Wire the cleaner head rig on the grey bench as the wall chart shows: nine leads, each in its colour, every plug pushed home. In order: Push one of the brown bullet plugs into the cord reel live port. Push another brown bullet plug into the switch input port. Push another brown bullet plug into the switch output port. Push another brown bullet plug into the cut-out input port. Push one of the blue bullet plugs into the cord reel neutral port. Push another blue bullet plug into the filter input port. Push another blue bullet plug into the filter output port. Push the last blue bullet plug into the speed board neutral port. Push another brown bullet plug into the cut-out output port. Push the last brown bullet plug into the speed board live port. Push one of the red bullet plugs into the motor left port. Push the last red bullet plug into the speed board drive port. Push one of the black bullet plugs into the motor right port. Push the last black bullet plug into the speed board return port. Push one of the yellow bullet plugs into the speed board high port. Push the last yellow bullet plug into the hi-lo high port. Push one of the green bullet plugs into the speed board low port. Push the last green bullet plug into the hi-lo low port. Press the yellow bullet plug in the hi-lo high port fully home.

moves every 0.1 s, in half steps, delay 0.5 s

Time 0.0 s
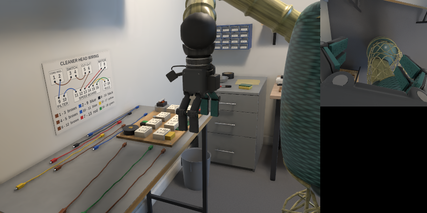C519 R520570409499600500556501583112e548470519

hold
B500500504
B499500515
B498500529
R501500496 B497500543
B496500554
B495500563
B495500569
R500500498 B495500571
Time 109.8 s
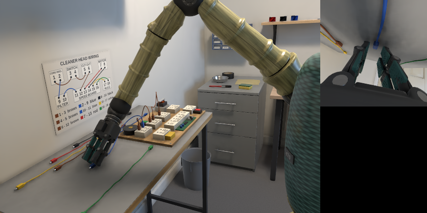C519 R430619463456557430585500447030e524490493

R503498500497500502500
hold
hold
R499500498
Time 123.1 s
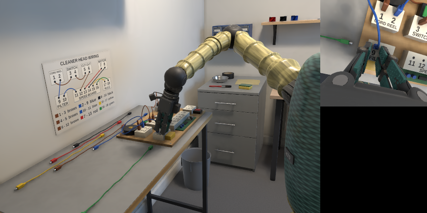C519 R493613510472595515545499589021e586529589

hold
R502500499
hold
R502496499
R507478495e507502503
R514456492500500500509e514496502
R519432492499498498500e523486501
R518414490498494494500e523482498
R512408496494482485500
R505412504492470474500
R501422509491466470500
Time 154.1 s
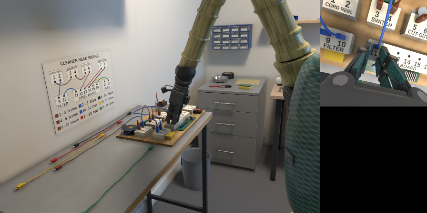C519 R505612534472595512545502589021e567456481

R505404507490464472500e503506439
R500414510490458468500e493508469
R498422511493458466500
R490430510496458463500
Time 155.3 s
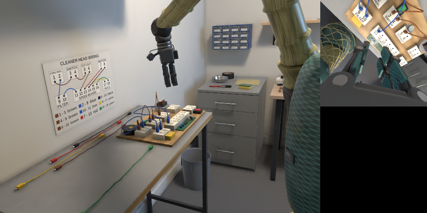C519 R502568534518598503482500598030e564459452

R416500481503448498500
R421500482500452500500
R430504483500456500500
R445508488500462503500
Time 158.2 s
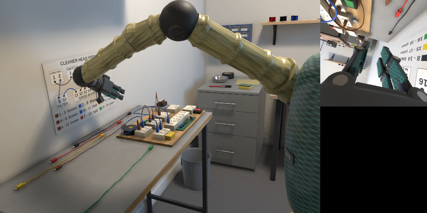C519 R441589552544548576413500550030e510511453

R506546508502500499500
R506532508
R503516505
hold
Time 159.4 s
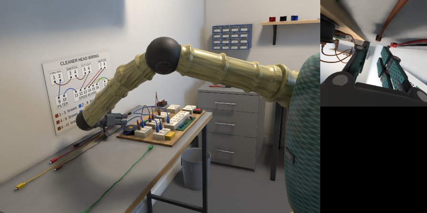C519 R442617554547531582413500550030e500531455

R500504500500500500500
R500504500500500500477
hold
hold
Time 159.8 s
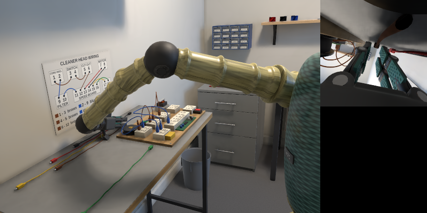C519 R442621553551531581415500553023e498535457

hold
hold
hold
R503482500494500502500
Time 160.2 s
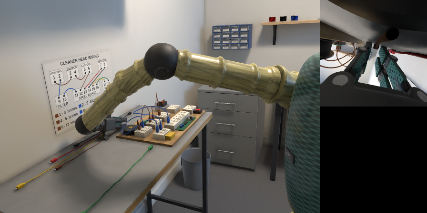C519 R442621553551530581415499553012e498536457

R502456503487500506500
R507426510479500512500
R510410515473500517500
R513404525464500523500
R517406535457502525500
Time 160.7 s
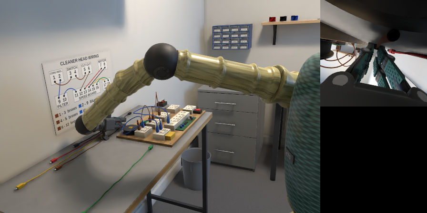C519 R442621553551532580415500553011e499534457

R519410538452502526500
R519412538452504526500
R518414536455508527500
R519420533458516527500
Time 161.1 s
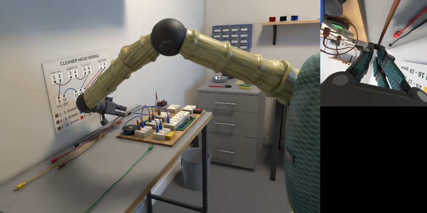C519 R444602557545553572415500553011e508511465

R519426531461524528500
R521434534464530525500
R523444540465534527500
R525454546467534530500
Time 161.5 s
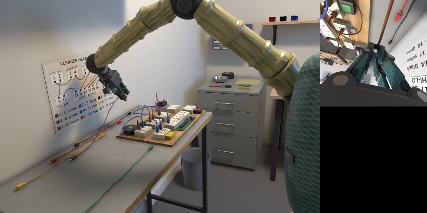C519 R448583565533582547416502555011e527487488

R528464554470534531500
R527472556473534531500
R527478559475534534500
R532482556476534536500
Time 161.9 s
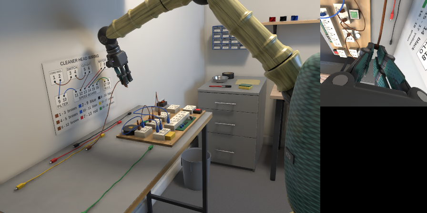C519 R452569573521596516429503571011e543478510

R547494535483538534500
R562512508486542529500
R582532474494546519500
R596546449499550508500e571438438
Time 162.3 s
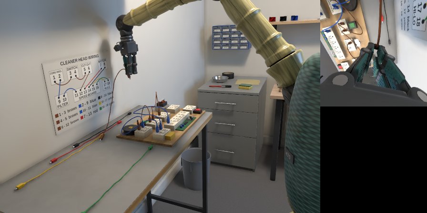C519 R458562585497600493449505586011e560475529

R603552438501552502500
R601556439500552497500
R590566447499552496500
R571576458499550498500
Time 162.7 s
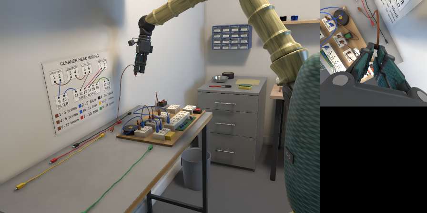C519 R471566588472595487477506597011e582467535

R540586470500544497500
R515590480500534497500
R502586489499522498500
R499570496500512500500
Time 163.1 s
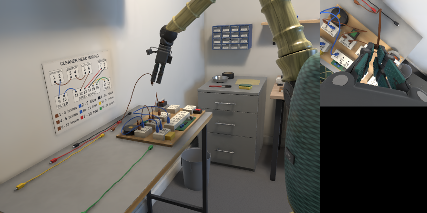C519 R493579575468595500517506598011e591456517

R500550497
R500534497501502502500
R499518498
hold
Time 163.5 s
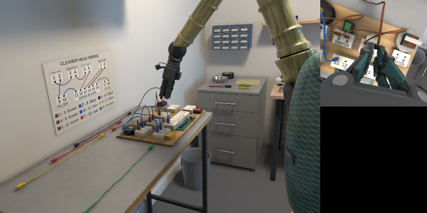C519 R498598570470595507543506590011e580457512

hold
R502498499
hold
hold
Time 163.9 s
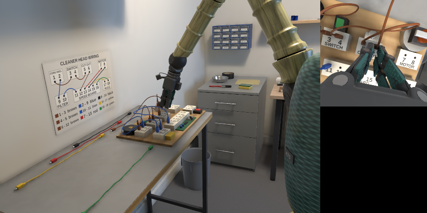C519 R498607570470595509545506589011e577460516

hold
R499500498
R500510497503500498500
R500522497507500495500
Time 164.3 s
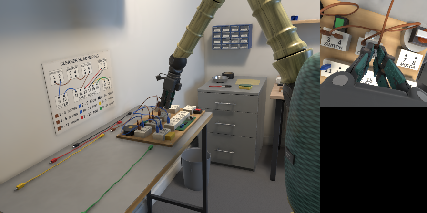C519 R498607570470595509545506589011e577460516

R499520498
R499514498
R502514499
R500518500
R500520500
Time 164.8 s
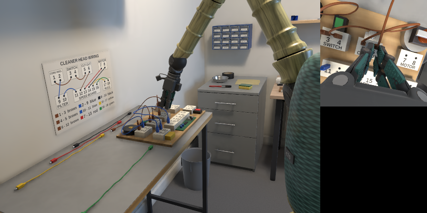C519 R498608570471595510545504589011e573461515

R500522500
R500518500
R500516500499500498500
hold
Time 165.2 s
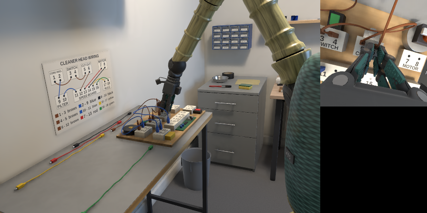C519 R498612570471595512545503589011e572462516

hold
R499506498
R499496498
hold
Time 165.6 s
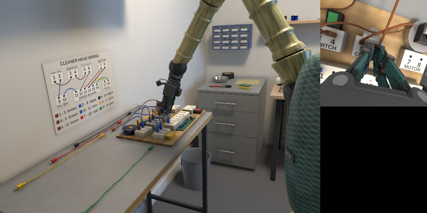C519 R498613570470595512545503589011e572463518

hold
R500496500
R500496500500500500514
R499498498500500500510
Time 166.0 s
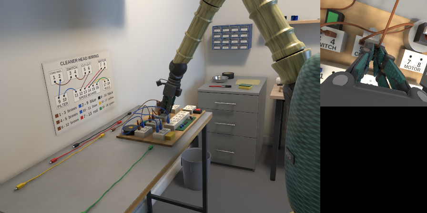C519 R498613570471595512545502589011e572463517

R500500497
hold
hold
hold
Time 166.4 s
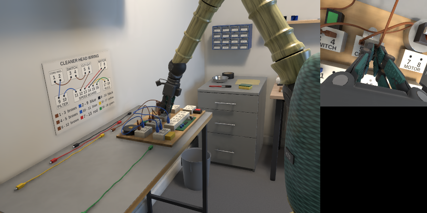C519 R498613570472595512545503589011e571463516

hold
hold
R507476495
R514450492500500500509
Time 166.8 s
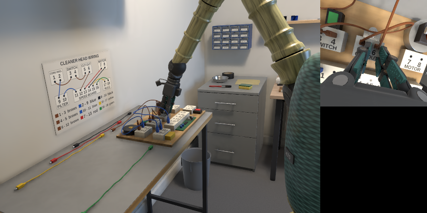C519 R498613570472595512545503589021e571463517

R520420486499502498500e530464435
R518404487497508492500e520464410
R508410490489520481500e476482397
R498424494481530469500e433506398
R490438497476536466500
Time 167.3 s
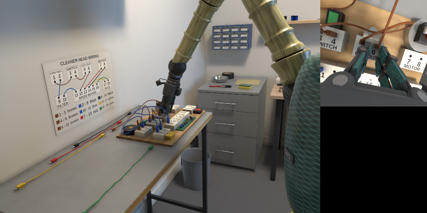C519 R499610570471595512545503589021e575460513

R489444498474538467500
R489448498473538468500
R489450498469536470500
R487452499467536474500
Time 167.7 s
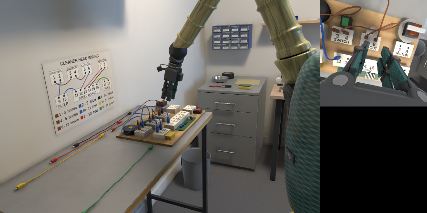C519 R502590567481598509555503584030e571456492

R488452504466538475500
R484460512465538478500
R475472520463538482500
R466486531462540485500
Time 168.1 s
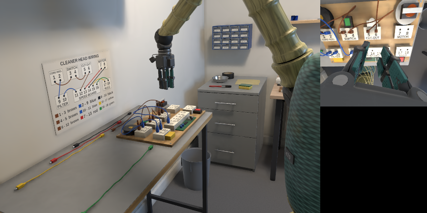C519 R500576566508599488578502562030e558462488

R459494539466544490500
R452500543478550496500
R451502542489554498500e481532543
R454500535496550501500
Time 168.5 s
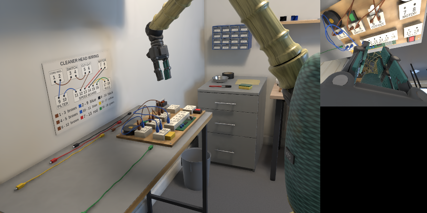C519 R496567568515592463591501540030e551469501

R458502534498546501500
R469506529500540500500
R477512519500534500500
R481512508501526502500
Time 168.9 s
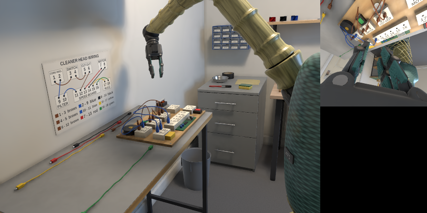C519 R487566577504582442600500506030e547477516

R491508504501518502500
R497504502
hold
hold
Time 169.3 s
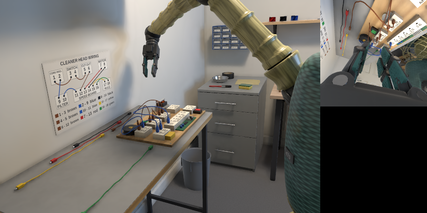C519 R479567584486581443597499475030e545480519

hold
R485498486496502501500
R468498471491502504500e490508497
R451498458487502506500
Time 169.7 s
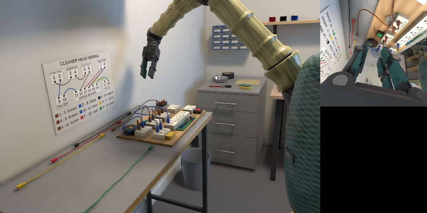C519 R477569585479581445593500464030e545480519

R439498448483502507500
R433498442479502508500
R429504440477502509500
R429516440478502511500e480524509
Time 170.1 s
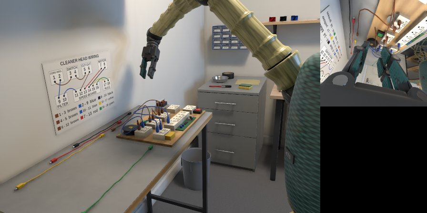C519 R473568582477579442593500464030e544480518

R431528441478504511500e475528510
R433536442478504511500e475532517
R436544447478502511500e473540521
R441556451478504511500
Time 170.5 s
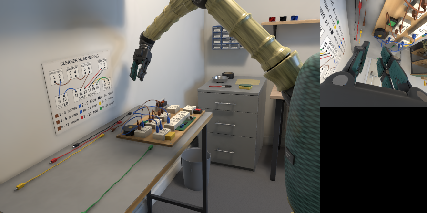C519 R461568571474570433593500463030e541484520

R448568458478504511500
R467582474478502511500
R485594489478502511500e477570551
R496598498481504508500e478570545
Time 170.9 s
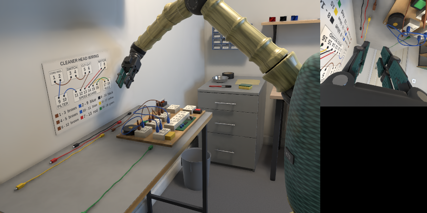C519 R445575558468556423592500461030e535491523

R500594500487502506500e480566538
R500578493493502505500e481552525
R498566490497502502500e482542513
R496548488e483532504
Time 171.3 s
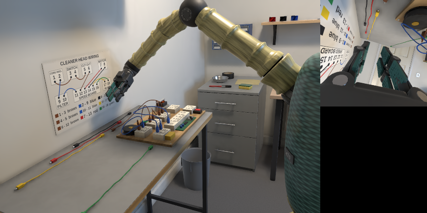C519 R436591551464540416592500460030e529505532

R498534490
R498514494
hold
hold
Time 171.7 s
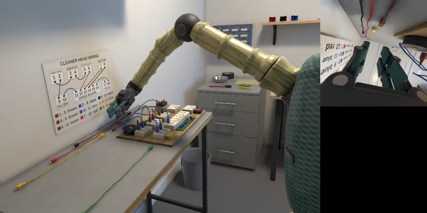C519 R435611550461531413591500459030e525517537

R500510500500498500493
R500522500
R501526502
R503520500
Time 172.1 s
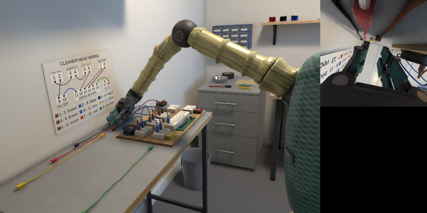C519 R434617548461531413591500459030e524520537

hold
R500504497500500500490
R500504497500500500490
R499504498500500500486
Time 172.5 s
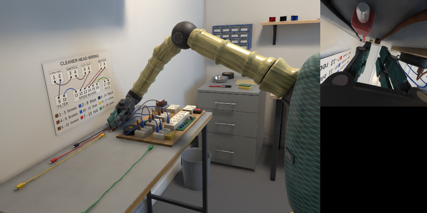C519 R434620549462531413592500460023e523523538

hold
hold
hold
hold
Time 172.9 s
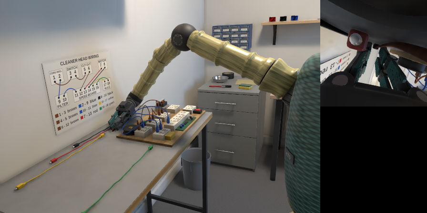C519 R435622549462530413592500460013e523524539

hold
R498480497506500498500
R497454495513500494500e502452464
R499420491522500489500e505424441
R499400488531500488500e509406423
R499386488540498484500e509400398
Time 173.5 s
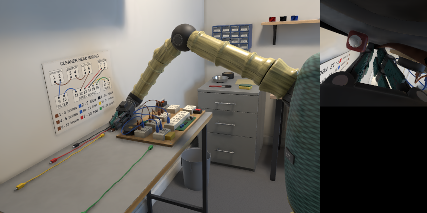C519 R434622549462530413592500460011e523524539

R496382488545494481500e505410382
R499388484548484481500e500434385
R503398483547474484500e498454399
R515410487544468486500e500464410
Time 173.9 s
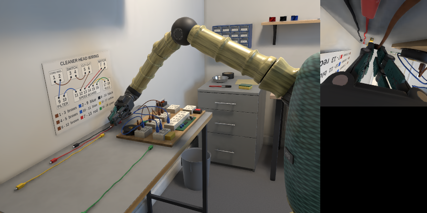C519 R434610548463542417591500459011e524509528

R530418487541464488500e504466412
R547430484540464491500e513462408
R562440483543464494500e525454400
R577462485542464497500e533452391
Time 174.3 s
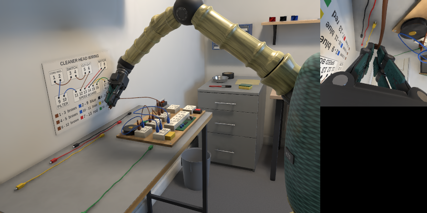C519 R434585545476571434594501467011e525493504

R588482487543464499500e542454385
R597498488543464502500e550456379
R602504489542464505500e557460379
R605506492543464509500e580450398
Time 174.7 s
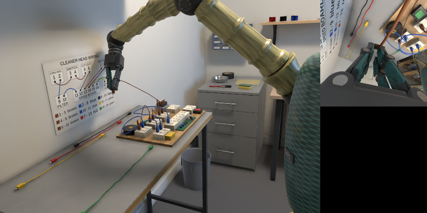C519 R442569543495590457600502492011e529483484

R605508492541466510500e610432435
R603506494538466512500e623430460
R601508495535464515500e625436469
R609512495526460513500e627440493
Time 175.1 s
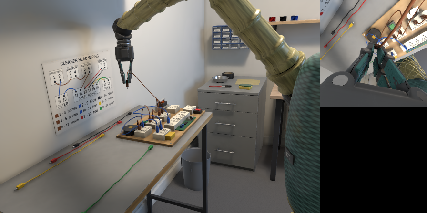C519 R462566540500599487598502519011e540473459

R620518496519454509500e636440529
R600550503508448504500e612450583
R562588508501448502500
R526610509499454498500
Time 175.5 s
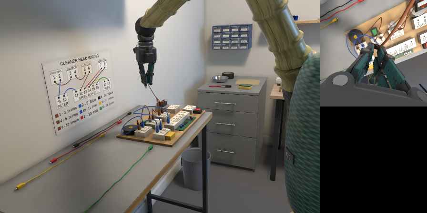C519 R484567539490598515589502545011e566459448

R509610506499462498500
R507592503500476500500
R504576502501486502500
R503558500
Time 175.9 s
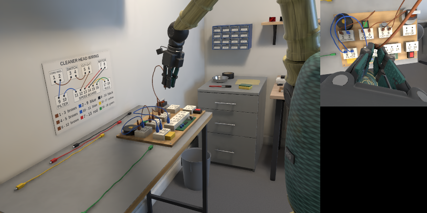C519 R507576539476595520567501574011e589448465

R502542499500498500500
R502522499
R499506498
hold
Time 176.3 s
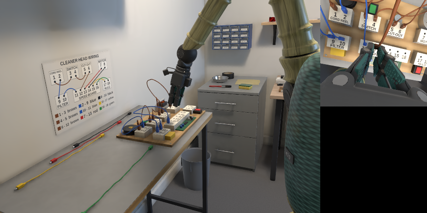C519 R509598541472595513547501588011e585450491

hold
hold
hold
R500502500
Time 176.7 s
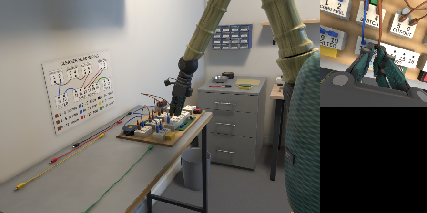C519 R509607541472595513545501589011e582452495

R500512500502500499500
R500520503504500499500
R500520500
R502516499
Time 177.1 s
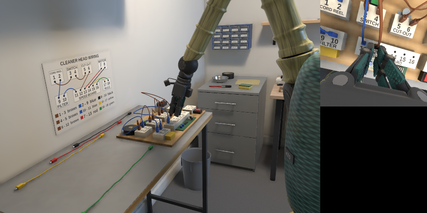C519 R509606541472595513545501589011e581452495

R502514499
R500518500
R500522500
R500524500
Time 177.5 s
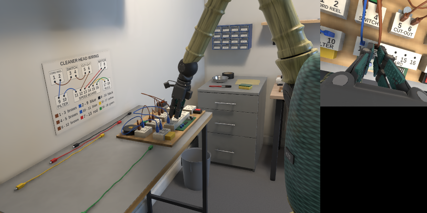C519 R509610541472595515545499589011e578454496

R500518500
hold
hold
R500506500
